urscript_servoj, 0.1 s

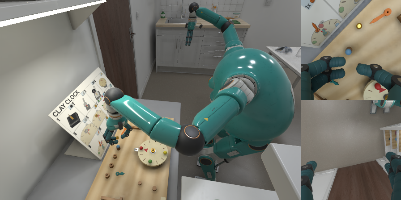R joints 7 107 47 96 -70 114 112, 387 -471 263, 0 0 -100, 0 100 0, 126, tips 0 -75 146, 12 74 147, -12 74 147. L joints 64 87 -27 88 -96 98 -108, 516 485 81, 4 7 -100, -57 -82 -8, 18, tips 0 18 129, 12 -17 130, -12 -17 131. Torso joints 385. Base. Camera 208 841 645, 30 -73 -61, -93 -36 -3
servoj([0.1273, 1.8660, 0.8219, 1.6791, -1.2292, 1.9919, 1.9521]) # right
rq_move(0) # right
set_thumb([0.000, -0.075, 0.146]) # right
set_index([0.012, 0.074, 0.147]) # right
set_middle([-0.012, 0.074, 0.147]) # right
servoj([1.1244, 1.5103, -0.4654, 1.5410, -1.6802, 1.7067, -1.8772]) # left
rq_move(220) # left
set_thumb([0.000, 0.018, 0.129]) # left
set_index([0.012, -0.017, 0.130]) # left
set_middle([-0.012, -0.017, 0.131]) # left
set_torso([0.385])
set_base([0.000, 0.000, 0.0000])

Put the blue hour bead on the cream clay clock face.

servoj([0.1278, 1.8647, 0.8225, 1.6797, -1.2294, 1.9927, 1.9523]) # right
servoj([1.1592, 1.4837, -0.4825, 1.5032, -1.7095, 1.7164, -1.8951]) # left
set_thumb([0.000, 0.017, 0.129]) # left
set_index([0.012, -0.016, 0.130]) # left
set_base([0.000, 0.000, 0.0001])
